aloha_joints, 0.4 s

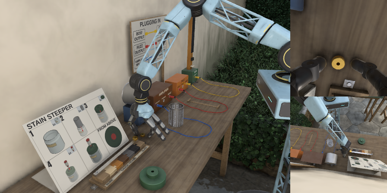R joints 23 62 37 101 -58 39 -120, 717 51 23, 0 0 -100, -98 19 0, 46, tips 0 -36 175, 30 125 157, 0 33 178, -30 125 157. Torso joints 651. Camera 452 1069 690, 21 -89 -40, -97 -22 -3
[0.399, 1.077, 0.646, 1.771, -1.016, 0.674, -2.102, 0.30, 0.000, -0.036, 0.175, 0.030, 0.125, 0.157, 0.000, 0.033, 0.178, -0.030, 0.125, 0.157, 0.651]

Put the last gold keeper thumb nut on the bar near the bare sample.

[0.400, 1.078, 0.647, 1.770, -1.014, 0.676, -2.106, 0.27, 0.000, -0.032, 0.176, 0.030, 0.124, 0.157, 0.000, 0.030, 0.178, -0.030, 0.124, 0.157, 0.651]
